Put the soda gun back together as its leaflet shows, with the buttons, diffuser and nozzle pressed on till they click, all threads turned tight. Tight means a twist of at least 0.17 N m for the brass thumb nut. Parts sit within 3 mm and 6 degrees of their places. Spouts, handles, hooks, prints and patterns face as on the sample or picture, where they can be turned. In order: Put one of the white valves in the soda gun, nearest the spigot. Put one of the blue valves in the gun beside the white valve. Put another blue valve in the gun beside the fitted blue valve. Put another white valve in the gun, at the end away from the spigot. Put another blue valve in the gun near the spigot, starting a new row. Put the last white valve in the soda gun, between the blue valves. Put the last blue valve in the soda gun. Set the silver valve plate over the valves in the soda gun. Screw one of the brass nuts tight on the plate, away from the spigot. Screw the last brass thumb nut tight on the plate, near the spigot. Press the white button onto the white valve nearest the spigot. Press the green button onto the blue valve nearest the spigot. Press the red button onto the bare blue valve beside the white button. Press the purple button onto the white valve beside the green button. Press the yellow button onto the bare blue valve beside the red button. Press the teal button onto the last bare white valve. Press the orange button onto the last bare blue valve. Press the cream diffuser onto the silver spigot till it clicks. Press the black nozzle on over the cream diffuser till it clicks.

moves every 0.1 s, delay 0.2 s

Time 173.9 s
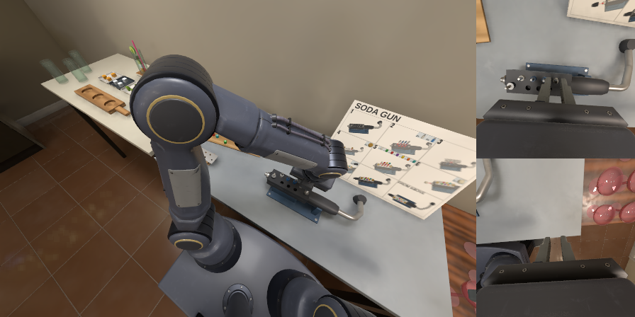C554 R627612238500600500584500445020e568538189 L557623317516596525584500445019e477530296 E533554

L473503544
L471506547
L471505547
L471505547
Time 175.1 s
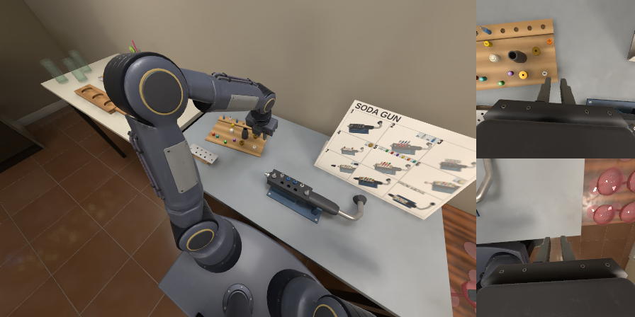C554 R627612238500600500584500445020e569538188 L523626375516596524584500445019e466534311 E533554

L472505545
L471505546
L472505546
L472505546
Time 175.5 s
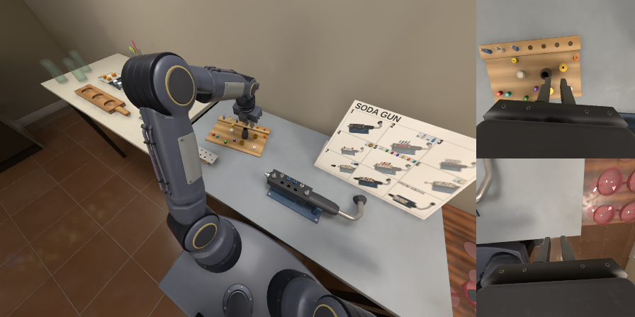C554 R627612238500600500584500445020e569538188 L511628395516596524584500445019e468539320 E533554

L476509542
L481516538
L489523529
L497528517
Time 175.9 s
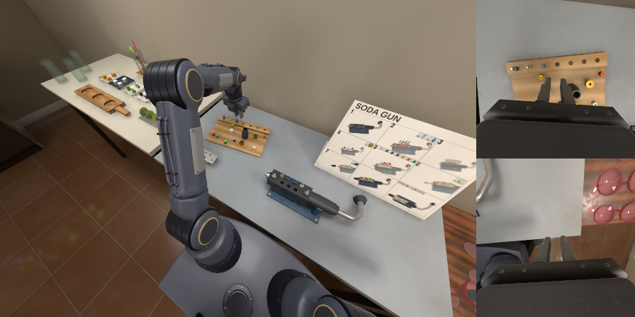C554 R627612238500600500584500445020e569538188 L500632414516596524584500445019e469548333 E533554

L501525507
L501518502
L500510499
hold
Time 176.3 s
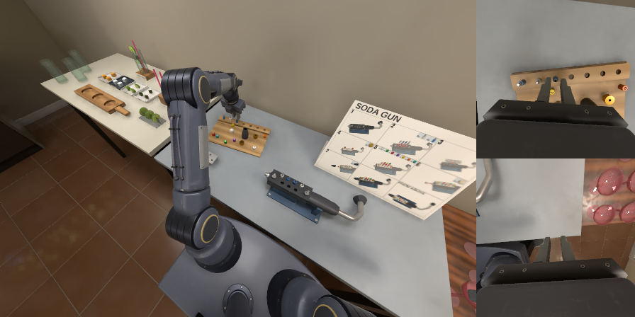C554 R627612238500600500584500445020e569538188 L499643421516596524584500445019e470554339 E533554

L500500499
hold
hold
hold
hold
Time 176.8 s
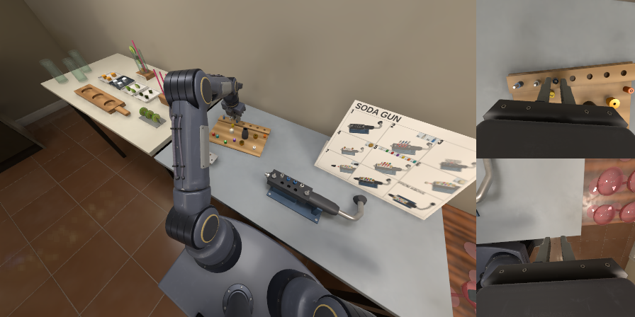C554 R627612238500600500584500445020e569538188 L499645421516596525584500445019e471554339 E533554

hold
L499499499500500500481
hold
hold
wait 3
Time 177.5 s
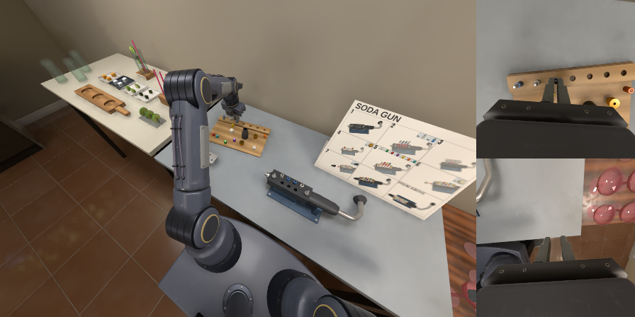C554 R627612238500600500584500445020e569538188 L499645421516596525584500445006e471554339 E533554

L500495500
L500488500
L501477496
L502465491
L506460483
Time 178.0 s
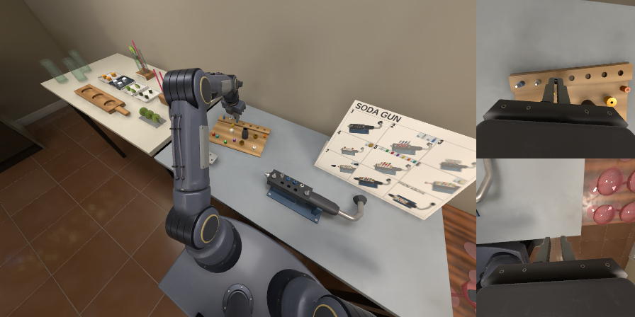C554 R627612238500600500584500445020e569538188 L499640421516596525584500445006e470552337 E533554

L511462473
L515472463
L517483456
L518490454
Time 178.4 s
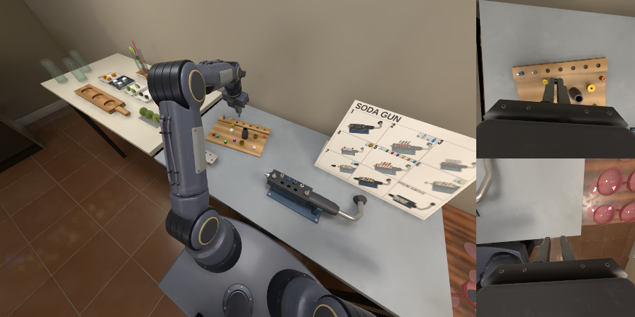C554 R627612238500600500584500445020e569538188 L504625410516595525584500445006e468543326 E533554

L519493453
L519494452
L519493453
L519493453
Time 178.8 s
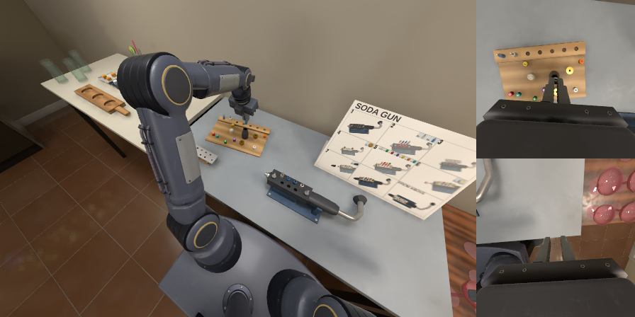C554 R627612238500600500584500445020e569538188 L512621390516595525584500445006e464536314 E533554

L519493452
L518494453
L519494452
L518494454
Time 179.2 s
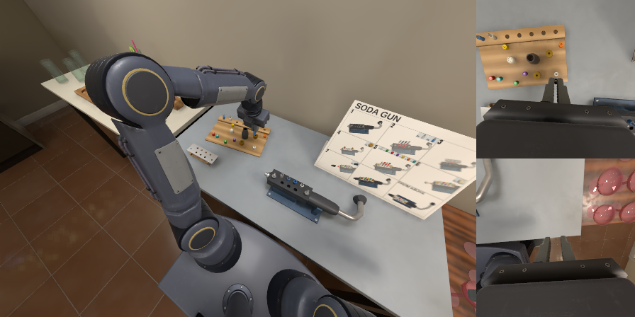C554 R628612238500600500584500445020e569538188 L521619369516596525584500445006e459533304 E533554

L519493453
L519494453
L519494453
L518495453
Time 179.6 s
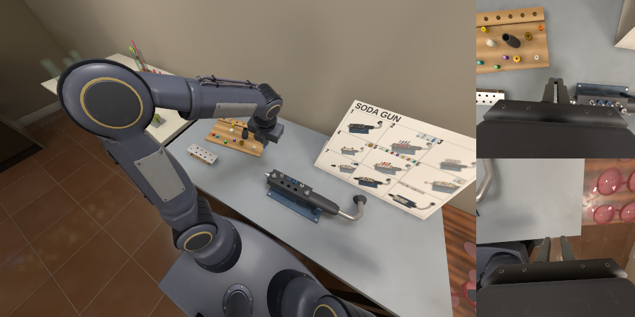C554 R628612238500600500584500445020e569538188 L529616349516595525584500445006e455532300 E533554

L519496452
L518499454
L517502457
L513509467
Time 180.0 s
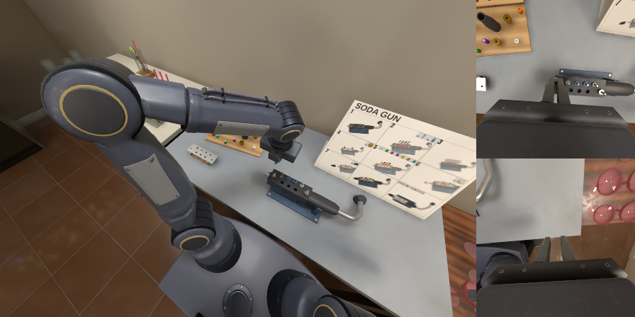C554 R627612238500600500584500445020e569538189 L537615328516595525584500445006e456531298 E533554

L507519482
L502521493
L499516498
L499509500
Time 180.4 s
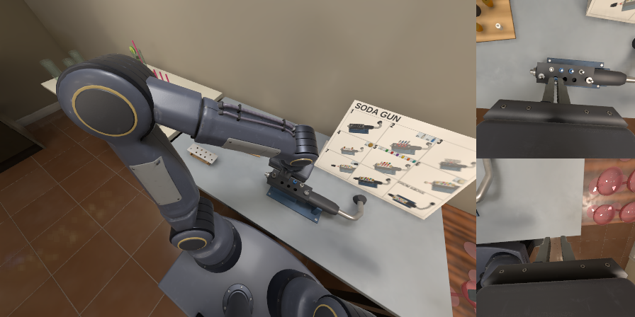C554 R627612238500600500584500445020e569538188 L541621319516596525584500445006e462531298 E533554

L499503500
hold
hold
hold
